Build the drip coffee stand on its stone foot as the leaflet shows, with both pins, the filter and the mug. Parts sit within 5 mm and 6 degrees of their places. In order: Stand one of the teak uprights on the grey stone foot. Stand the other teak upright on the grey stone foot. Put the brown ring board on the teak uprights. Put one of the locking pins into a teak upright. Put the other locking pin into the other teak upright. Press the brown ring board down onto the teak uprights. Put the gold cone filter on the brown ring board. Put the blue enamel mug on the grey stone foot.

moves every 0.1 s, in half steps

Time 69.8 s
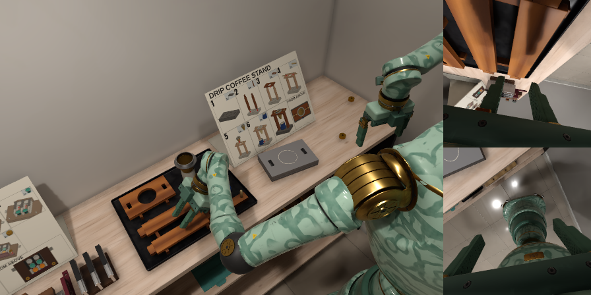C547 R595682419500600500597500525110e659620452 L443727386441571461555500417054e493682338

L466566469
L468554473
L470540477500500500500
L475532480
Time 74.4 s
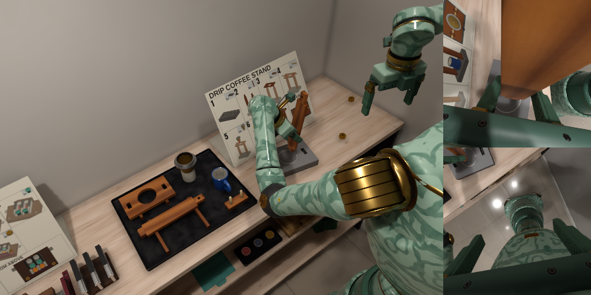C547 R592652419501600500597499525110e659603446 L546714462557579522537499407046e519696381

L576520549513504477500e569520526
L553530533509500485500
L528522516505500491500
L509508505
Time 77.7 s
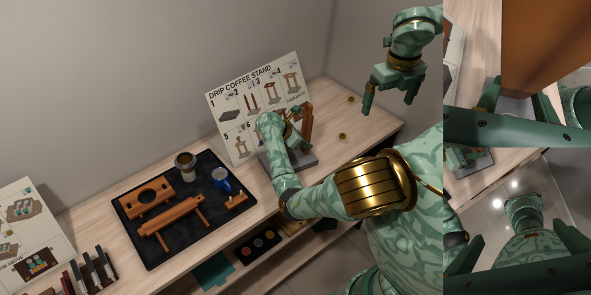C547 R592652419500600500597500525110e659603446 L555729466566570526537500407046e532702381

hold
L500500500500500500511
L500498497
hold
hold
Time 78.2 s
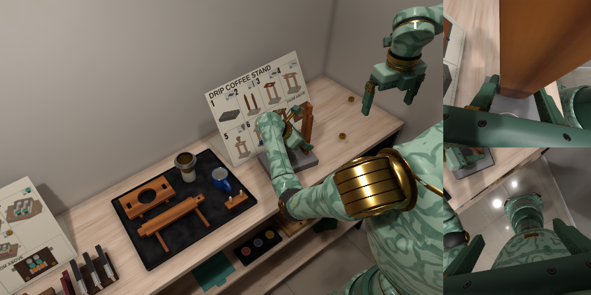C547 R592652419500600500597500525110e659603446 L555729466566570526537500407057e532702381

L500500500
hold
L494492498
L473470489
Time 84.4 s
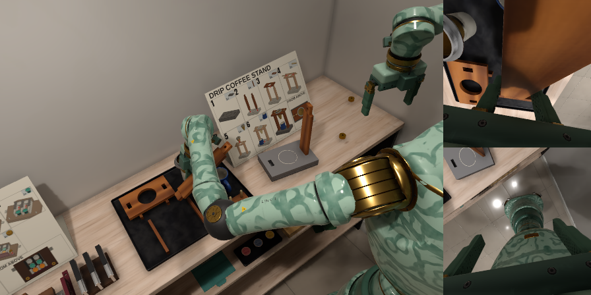C547 R592652419501600500597499525110e659603446 L455715414479597486551499414046e485669353

L609484565522506459500
L609486565522506459500
L609488565522506459500
L612492564520506458500
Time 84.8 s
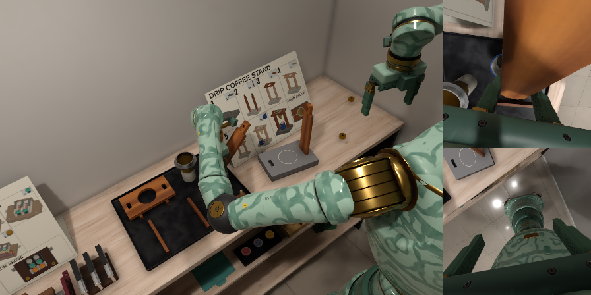C547 R592652419501600500597499525110e659603446 L477712428508600503547499412046e487672358

L612494564522506456500e528540532
L612496561523508457500e537548531
L611502559522508456500e542550530
L610508557520506455500e549550531
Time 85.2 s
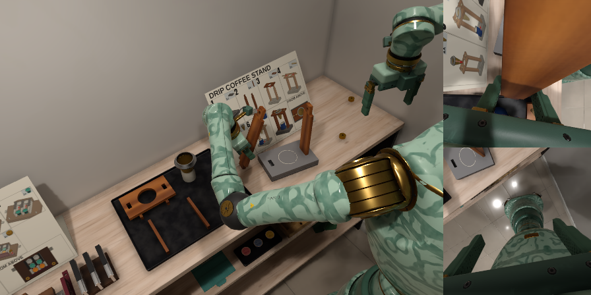C547 R592652419500600500597500525110e659603446 L504712444543589518541499409046e495681365

L604520553520506458500e556554529
L582536538516506467500
L553546523511504476500
L525534510
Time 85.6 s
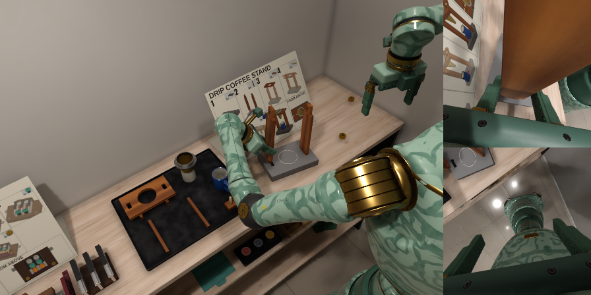C547 R592653419500600500597500525110e659603446 L521718452563574524536500407046e505691370

L509512502502500497500
hold
hold
hold
hold
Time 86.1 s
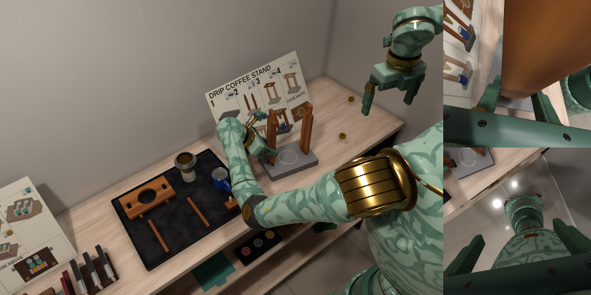C547 R592652419500600500597500525110e659603446 L523721453566571526536500407046e507692370

L502502501
L502504501500498500500
L503504502498498499500
L503504502
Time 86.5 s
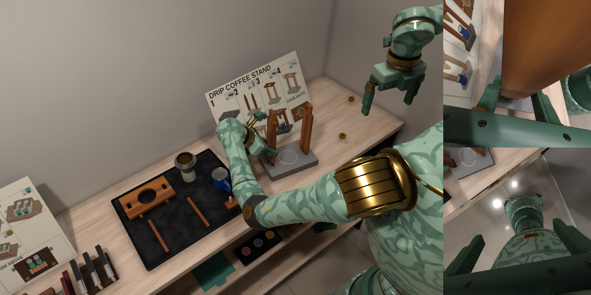C547 R592652419500600500597500525110e659603446 L523722454566571526537499407046e507692370

L502508501
L500510500
L500510500
L500508500
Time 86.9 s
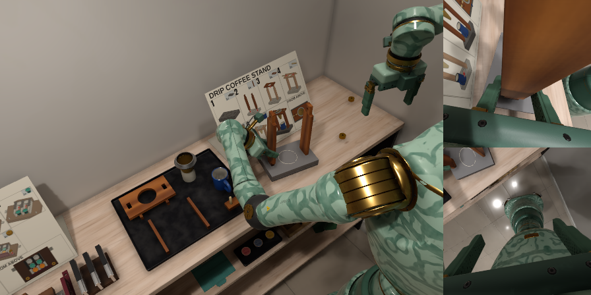C547 R592652419500600500597500525110e659603446 L523724454566571526537499407046e508693371

L498508499
L498510499
L500510500
L500510500
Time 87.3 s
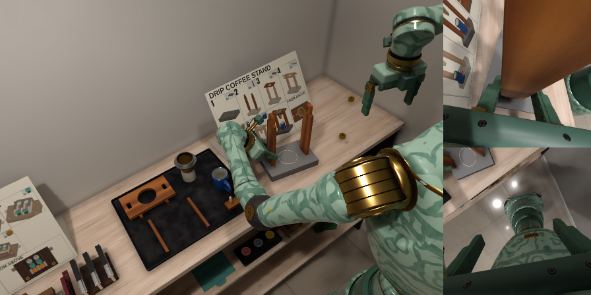C547 R592652419500600500597500525110e659603446 L523727454566571525537499407046e509693371

L500510500
L500510500
L500510500
L501510498
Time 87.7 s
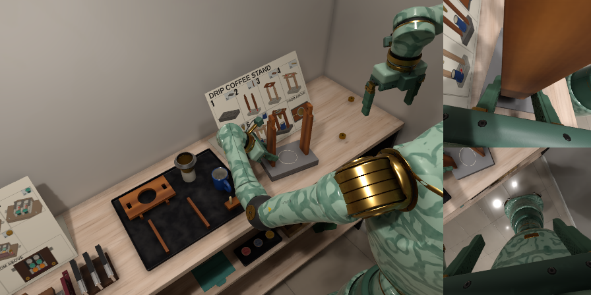C547 R593652418500600500597500525110e659603446 L523728454566571526537500407046e509694371

L500514500
L500500500500500500500
hold
hold
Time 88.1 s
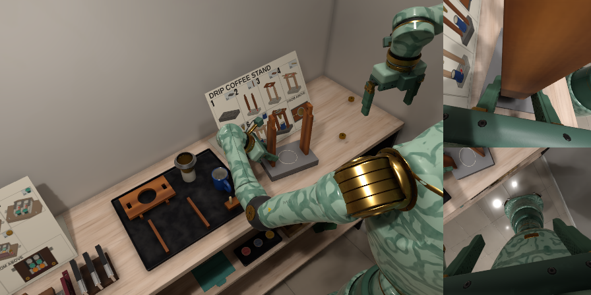C547 R592653419500600500597500525110e659603446 L523728454566570526537500407046e509694371

hold
hold
hold
L500500500500500500511
hold
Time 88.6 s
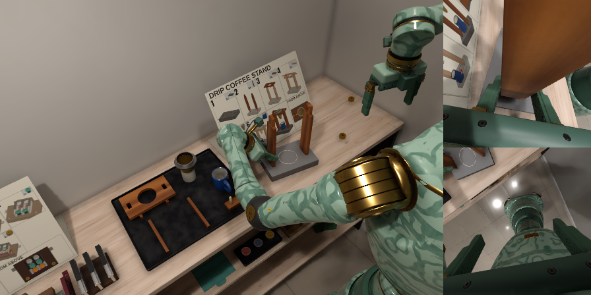C547 R592652419500600500597500525110e659603446 L523728454566570526537500407046e509694371

L500498500
hold
hold
hold
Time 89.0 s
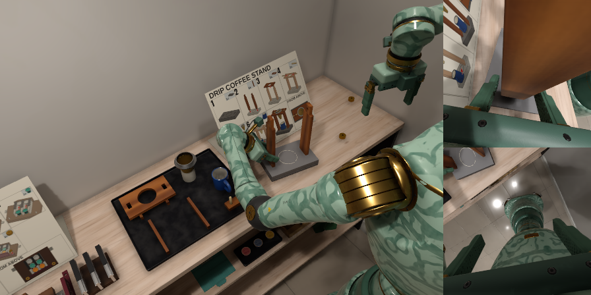C547 R592652419500600500597500525110e659603446 L523728454566570526537500407057e509694371

L497496498
L479478491
L459458484499500502518
L442446480497498508500
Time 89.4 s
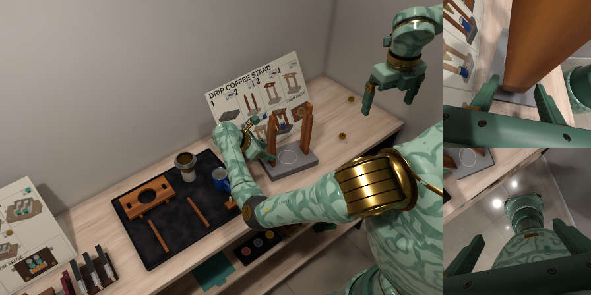C547 R592652419500600500597500525110e659603446 L518724452566571526537500407058e506691369

L432442480495496514540
L424442484491494521535
L421442487488494526500
L430448489488494526500
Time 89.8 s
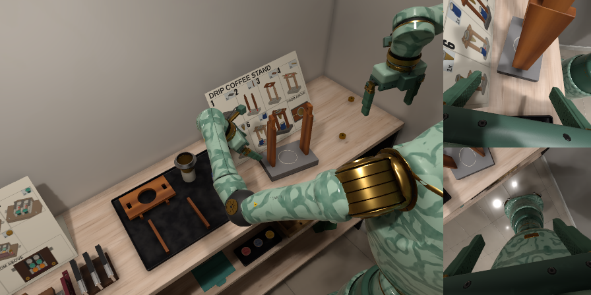C547 R592652419500600500597500525110e659603446 L504712449555580524541500409110e495680368

L445458490491494521500
L469476494496496512500
L490492497
hold
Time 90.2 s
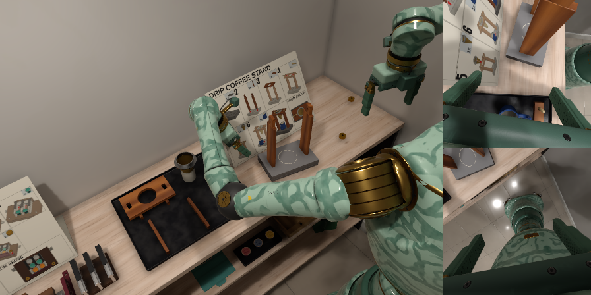C547 R592652419500600500597500525110e659603446 L494705447544587522544500410110e492675368

hold
hold
B499504500
B498511500
B498519500
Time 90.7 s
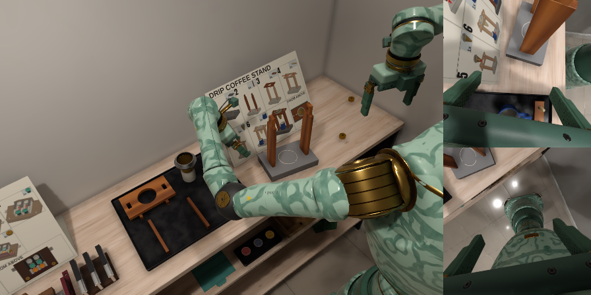C547 R591652418500600500597500525110e657603445 L493705446544587521544500410110e490675367

B497527500
B495533499
B495538499
B495541500
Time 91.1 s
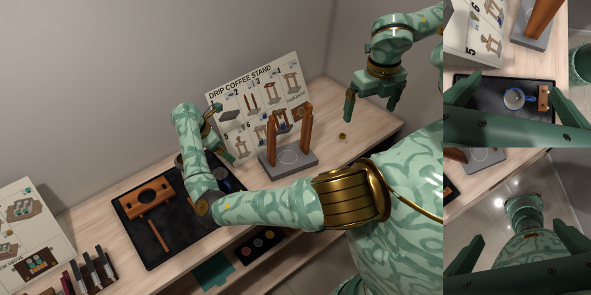C547 R578652412500600500597500525110e644603439 L480705441544587521544500410110e477675362

B494543500
B493544499
B494544499
B495541500
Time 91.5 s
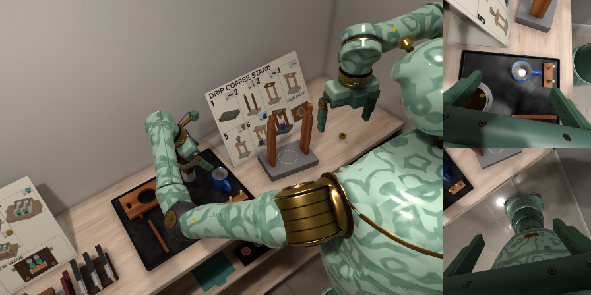C547 R562653406500600500597500525110e627603432 L464705435544587521544500410110e459675355

B495537500
L502498501499500502500 B495531499
B496525499
B498518500
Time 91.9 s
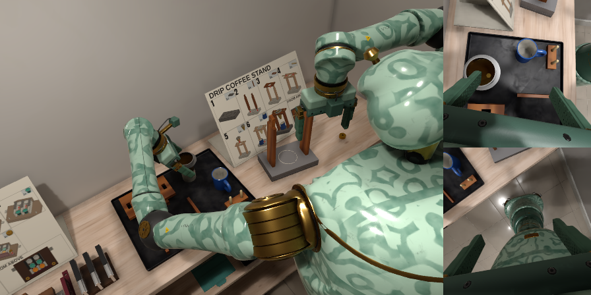C547 R547652399501600500597499525110e614603426 L449705428544587521543500410110e446674350

B499510500
hold
hold
hold
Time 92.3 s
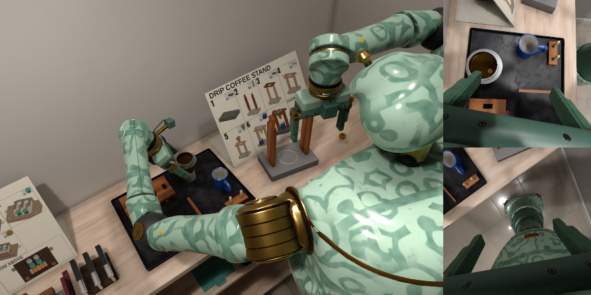C547 R545652399500600500597500525110e612603425 L447705428544587521543500410110e444674349

hold
hold
hold
hold
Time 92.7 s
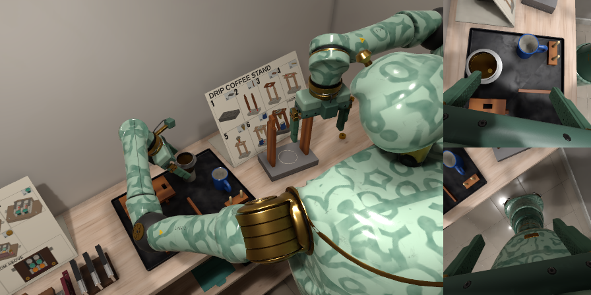C547 R544652399500600500597500525110e612603426 L447705428544587521543500410110e444674349

L462514491495498514500
L419532483488494526500
L399542480484490531500
L395548479484486533500
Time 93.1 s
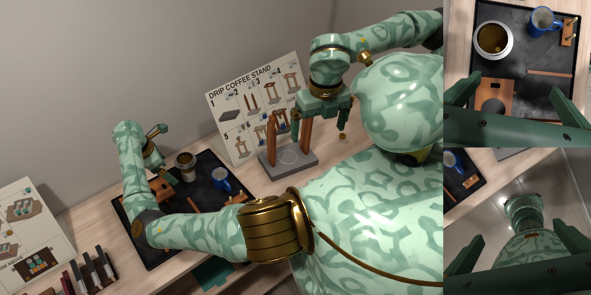C547 R545652399500600500597500525110e612603426 L436710425533593516546499411110e443672350

L392548479483486535500
L394546481481488534500
L408544484484492531500
L429540490486496527500
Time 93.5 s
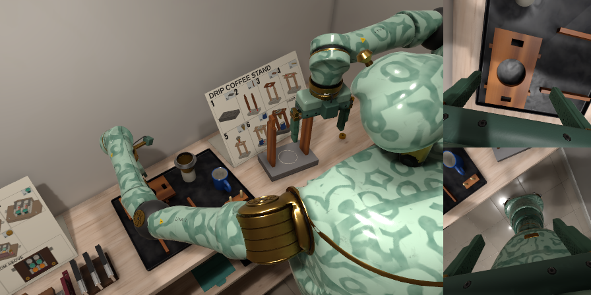C547 R545652399500600500597500525110e612603426 L411722420507600504555499416110e444670356

L461524495492498517500
L488506499497500508500
hold
hold
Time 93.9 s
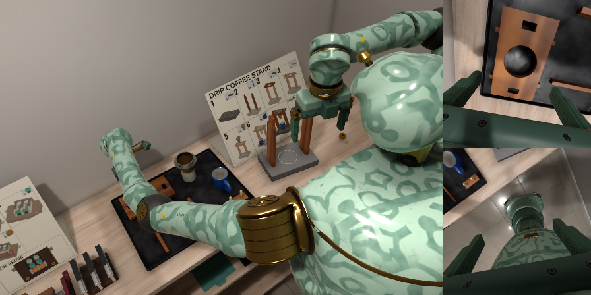C547 R545652399500600500597500525110e612603426 L406724420500600500555500417110e445670359

L514528508
L526554515502498501500
L525562514
L517556508
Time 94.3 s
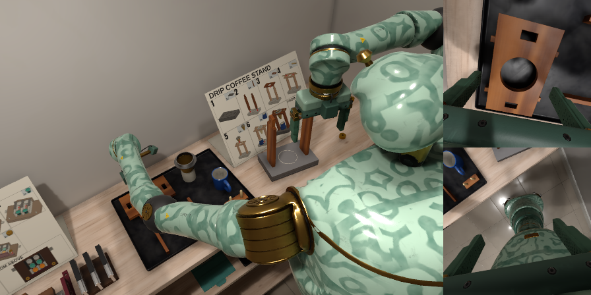C547 R545653399500600500597500525110e612603426 L409732422500600500556500417110e448673361

L508548503
L500538500
L500522500
L500506500500500500500
